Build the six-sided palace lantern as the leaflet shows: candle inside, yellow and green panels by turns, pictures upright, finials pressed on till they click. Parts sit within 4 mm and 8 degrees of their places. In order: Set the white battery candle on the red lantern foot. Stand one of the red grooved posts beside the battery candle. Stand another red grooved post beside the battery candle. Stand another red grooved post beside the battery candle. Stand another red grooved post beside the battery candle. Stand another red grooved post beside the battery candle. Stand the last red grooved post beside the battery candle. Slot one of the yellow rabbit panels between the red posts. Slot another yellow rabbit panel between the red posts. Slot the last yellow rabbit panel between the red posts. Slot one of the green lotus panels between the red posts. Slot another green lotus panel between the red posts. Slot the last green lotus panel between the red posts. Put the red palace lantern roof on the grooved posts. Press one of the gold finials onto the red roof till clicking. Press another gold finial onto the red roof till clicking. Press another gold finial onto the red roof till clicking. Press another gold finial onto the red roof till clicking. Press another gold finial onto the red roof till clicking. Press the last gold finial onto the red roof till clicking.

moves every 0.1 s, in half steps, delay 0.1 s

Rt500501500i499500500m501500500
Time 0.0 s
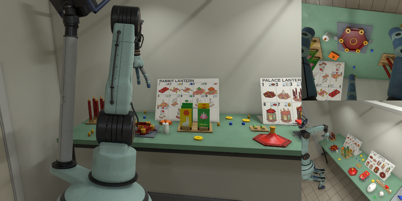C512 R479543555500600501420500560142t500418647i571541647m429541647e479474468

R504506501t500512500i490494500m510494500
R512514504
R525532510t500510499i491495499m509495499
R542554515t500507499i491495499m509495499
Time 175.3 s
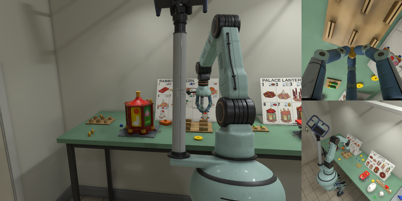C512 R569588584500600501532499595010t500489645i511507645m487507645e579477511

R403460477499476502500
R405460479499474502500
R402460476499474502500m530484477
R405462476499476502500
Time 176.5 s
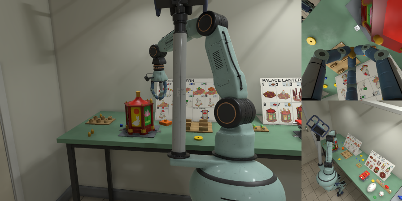C512 R507564569500600500480500598010t500489645i511507645m487507645e564477508

R412496479500488500500
R432498482500492500500
R453500489499494502500
R475500493
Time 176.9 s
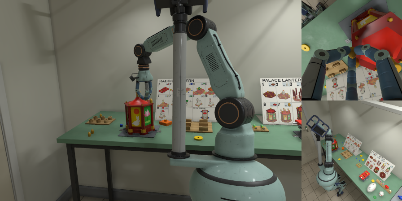C512 R489562564501600500471500596010t500489645i511507645m487507645e554481510

R490500497
R497500500
hold
R500500500
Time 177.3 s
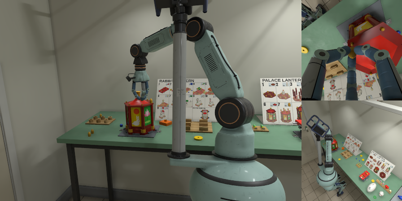C512 R485562563500600500469500595010t500489645i511507645m487507645e552482511

hold
R500500500i473482477m530485477
R500504500
R500508500
R500508497
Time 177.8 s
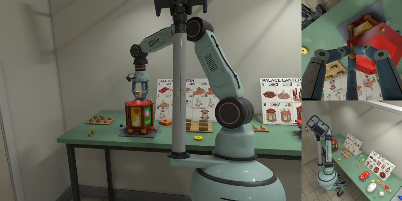C512 R485563563500600500470500595010t500489645i511507645m488508645e552482511

R500508497
R498510499
R500510500
R500510500
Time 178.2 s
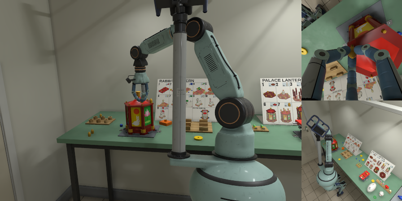C512 R485565563500600500469500595010t500489645i511507645m488508645e551482511

R500510500
R500510500
R500508500
R500510500
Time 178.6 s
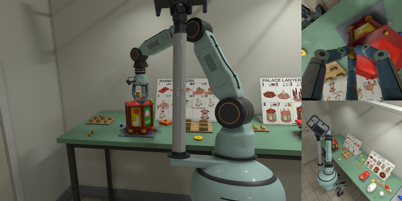C512 R485567563500600500470500595010t500489645i511507645m488508645e551483511

R500510500
R500510500
R500510500
R500510500
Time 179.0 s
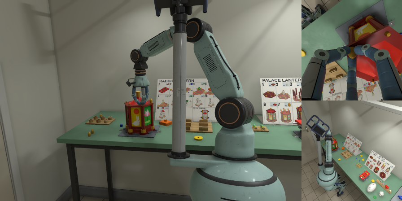C512 R485569563500600500470500595010t500489645i511507645m488508645e551483512

R500514500
R500516500
R500520500
hold
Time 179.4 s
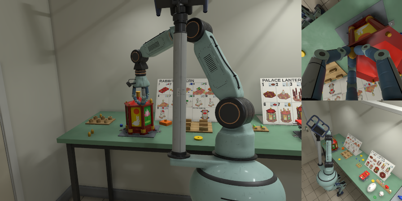C512 R485570563499600500470500595010t500489645i511507645m488508645e551483512

R499500502500500500500i472483478m528483478
hold
hold
hold
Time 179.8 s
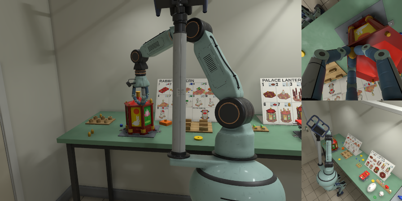C512 R485569563499600500470499595010t500489645i511507645m488507645e551483512

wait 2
R500502500t500517490i478486485m523487485
Rt500506497i492495496m508495496
Rt500499500i501500500m499500500
Rt500497500i502501500m498501500
Rt500496500i504502500m496502500
Rt500487500i510506500m490506500
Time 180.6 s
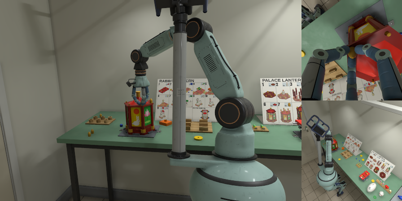C512 R485569563499600500470499595015t500486645i513508646m486508646e551483512

R500492500t500488501i510505501m491506501
R500480500i507503501m494503501
R500458500i503501501
R500440500
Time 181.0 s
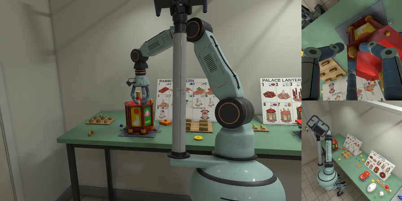C512 R485567563499600500470499595037t500474646i523513646m477513646e552482511

R498436499
R498438499
R500456500
R500470500
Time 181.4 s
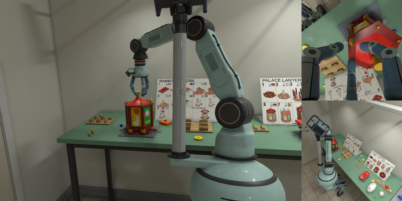C512 R485554563499600500470499595038t500473646i523513647m477513646e553481509

R500482500
R500492500
hold
hold
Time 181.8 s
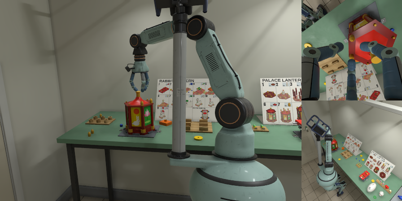C512 R485550563499600500470499595038t500473646i523513647m477513646e553481509

hold
B500501500
B500503500
B500506500
R499500502 B500509500
B500511500
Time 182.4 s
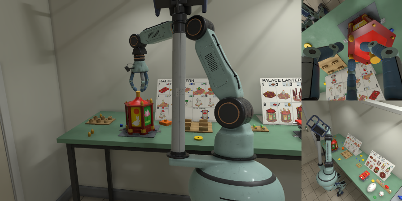C512 R484550563499600500470499595038t500473646i523513647m477513646e552481509

B500513500
B500516500
B499518500
B499520500
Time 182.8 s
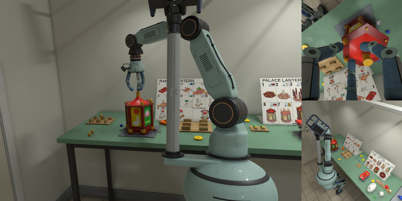C512 R477550565499600500470499595038t500473646i523513647m477513646e544481511

B500522500
B500524499
B500526499
B500527500
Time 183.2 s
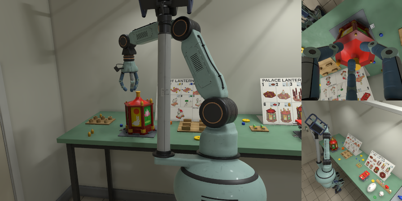C512 R469550567499600500470499595038t500473646i523513647m477513646e537481513

B500530500
B499531500
B499532500
B499534500
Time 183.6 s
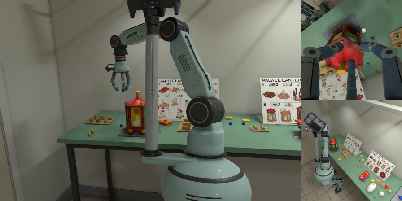C512 R456550570499600500470500595038t500473646i523513647m477513646e525481516

B500536500
B500536499
B500538499
B499538500
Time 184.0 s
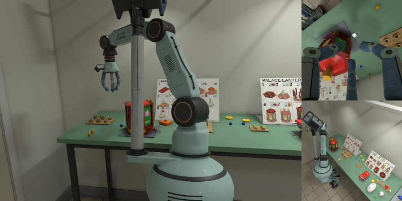C512 R442550574499600500470499595038t500473646i523513647m477513646e509481519

B499539500
B499539500
B500540500
B500540500
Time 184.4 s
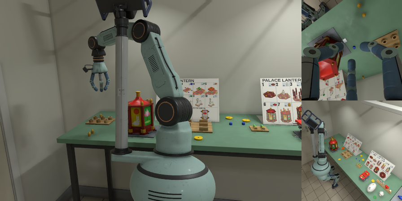C512 R425550577499600500470499595038t500473646i523513647m477513646e493481523

B500540499
B499541499
B499540500
B499539500
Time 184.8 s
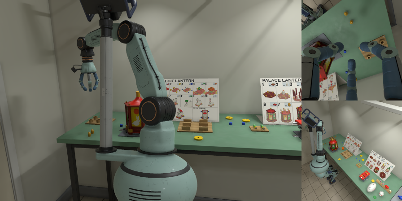C512 R406550582499600500470500595038t500473646i523513647m477513646e472481528

B500539500
B500538500
R500500500 B500538500
B499537499
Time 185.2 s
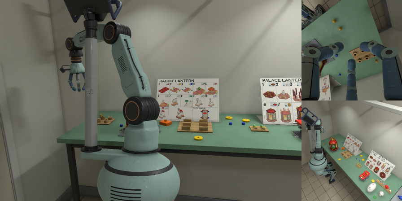C512 R392550586499600500470499595038t500473646i523513647m477513646e459481531

B499535499
B500534500
B500532500
B500531500
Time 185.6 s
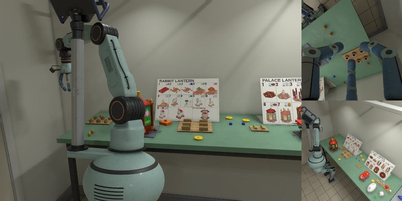C512 R376550589499600500470499595038t500473646i523513647m477513646e444481535

B499530500
B499527500
B500526499
B500524499
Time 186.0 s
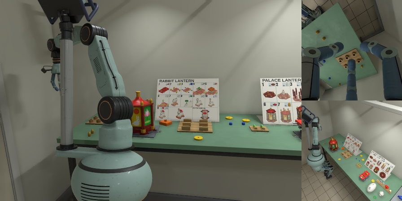C512 R364550592499600500470500595038t500473646i523513647m477513646e432481538

B500522500
B500519500
B500517500
B499515500
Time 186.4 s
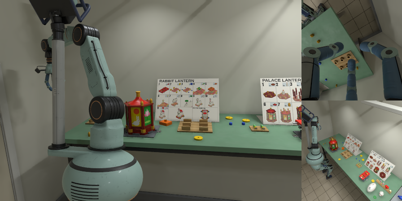C512 R354550595499600500470500595038t500473646i523513647m477513646e422481541

B499513500
B500511500
B500508500
B500506500
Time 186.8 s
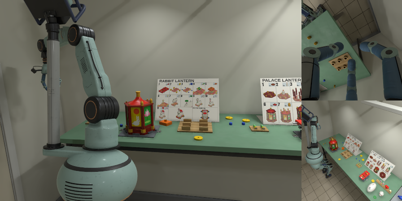C512 R348550596499600500470499595038t500473646i523513647m477513646e416481542

hold
hold
hold
hold
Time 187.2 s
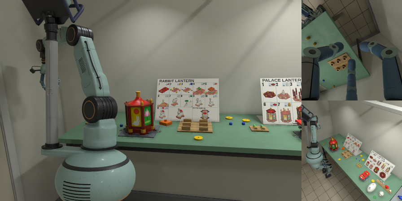C512 R347550597499600500470500595038t500473646i523513647m477513646e415481542

hold
R517506511500502500500
R540514524502504501500
R562520538504506501500
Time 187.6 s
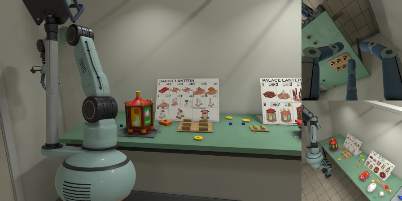C512 R349550597499600500471500596038t500473646i523513647m477513646e416481542

R579528549504508501500
R588532554504510501500
R588532554503510500500
R589532555503510500500
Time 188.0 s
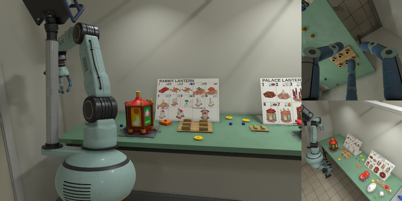C512 R364556607498600503476497597038t500473646i523513647m477513646e423479543

R588532554504510501500
R588534554506510499500
R588534554506510499500
R588534554506510499500
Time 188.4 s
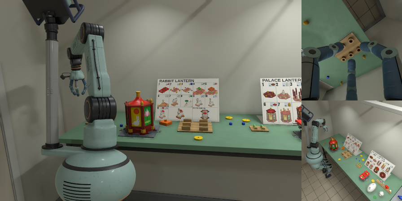C512 R387564620498600506485494599038t500473646i523513647m477513646e431479545

R586534552506510499500
R588534554504510498500
R589534555504510498500
R588534554506510499500
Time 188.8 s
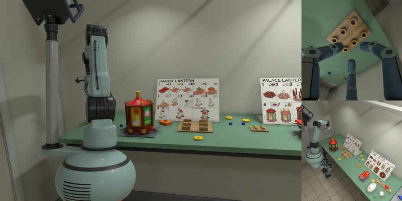C512 R406572632499600509492491599038t500473646i523513647m477513646e435481550

R588536554506510499500
R585534554506510499500
R588536554506510499500
R588534554506508499500
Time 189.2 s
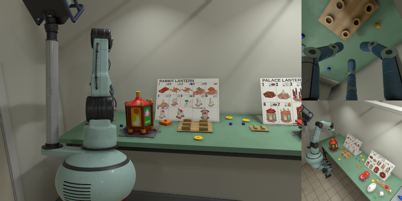C512 R423578642499599512499488599038t500473646i523513647m477513646e438485556

R586534555506510499500
R585536554504510498500
R586536552504510498500
R586536552506510499500
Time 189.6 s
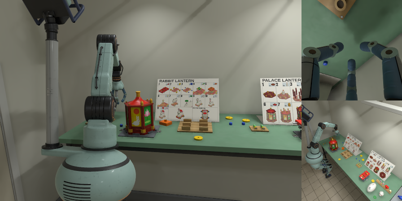C512 R442586654500599514506486599038t500473646i523513647m477513646e444492565

R586536552506510499500
R583538553504510498500
R585540554504510498500
R583538553506508499500
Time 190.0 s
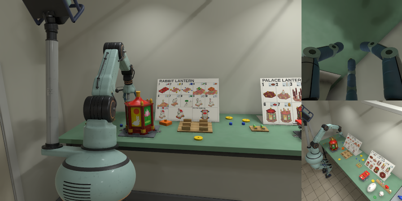C512 R461594666502599517513483598038t500473646i523513647m477513646e451502574

R581538549507508498500
R566534542504508498500
R552530534504506498500
R532522520
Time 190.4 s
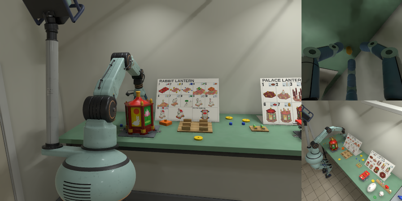C512 R478602676503598519519480596038t500473646i523513647m477513646e459516583

R513512510503502500500
R505504504
hold
R500500500
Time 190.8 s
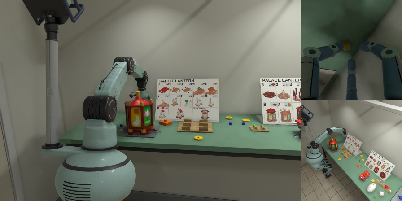C512 R483605679504598521521479595038t500473646i523513647m477513646e461521585

hold
Rt500504500i495498500m504498500
R504508495497500500500
R506516492494500501500t500504500i495497500m504498500
R507526495494500501500t500504500i495497500m504498500
